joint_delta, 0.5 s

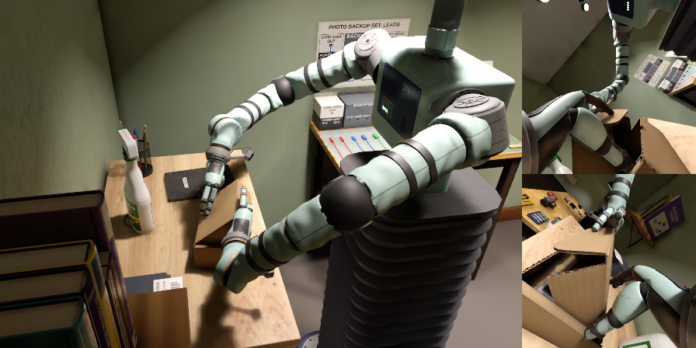R joints 48 37 -54 86 -116 47 137, 512 -41 85, 20 17 -96, 31 92 23, 79, tips 11 -6 104, 15 85 105, 4 85 105. L joints 75 38 -119 64 12 88 3, 444 60 106, -3 -80 -60, 24 57 -78, 81, tips 12 16 101, 18 -66 106, 4 -114 98. Torso joints 425. Base. Camera 549 881 773, -15 -83 -54, -98 17 1

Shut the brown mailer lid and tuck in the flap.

R494497501493514495481499t502501500i503499501m500500500 L576518454567529369585500t498498501i499502500m500500500 B500500500
